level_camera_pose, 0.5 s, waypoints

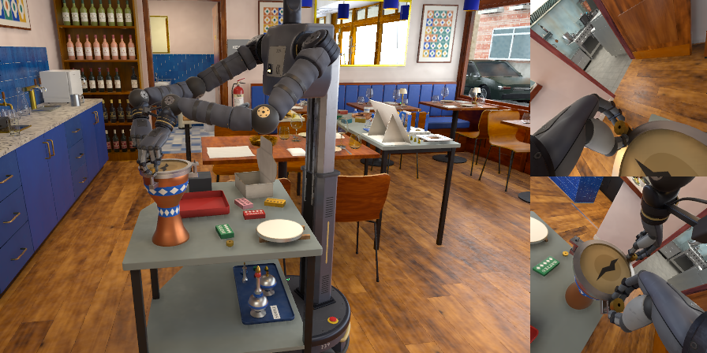R -422 370 1432, 0 100 0, 31 0 -95, 21, tips 16 29 125, 24 63 125, 6 65 126, -10 41 57, -22 40 52. L -367 370 1262, 0 100 0, 46 0 89, 21, tips 14 -28 124, 24 -66 125, 6 -64 125, -10 -41 57, -22 -40 52. Base. Camera 666, 0 30 95, 100 0 0
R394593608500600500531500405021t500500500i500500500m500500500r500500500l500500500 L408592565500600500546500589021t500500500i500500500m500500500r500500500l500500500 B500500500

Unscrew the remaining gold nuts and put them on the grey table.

R394593608500600500498500400030t501496499i500504500m500504500r500500502l500500501 L408592566500600500573500568030t500504500i500497500m500496500r500500501l500501500
